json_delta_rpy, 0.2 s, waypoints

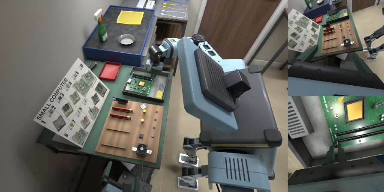R 461 -390 35, 1 0 -100, 100 -7 1, 13. L 471 316 247, 14 -80 -58, -87 18 -46, 110. Base. Camera 374 424 911, 11 -57 -81, -98 -20 0

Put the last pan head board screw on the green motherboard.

{"right": {"position": {"x": -1.2, "y": 11.0, "z": 23.0}, "rotation": {"roll": 0.0, "pitch": 0.0, "yaw": -2.0}}, "left": {"position": {"x": 0.0, "y": 0.0, "z": -0.1}}, "base": {"forward": -0.1, "left": -0.1, "turn_left": 0.0}}
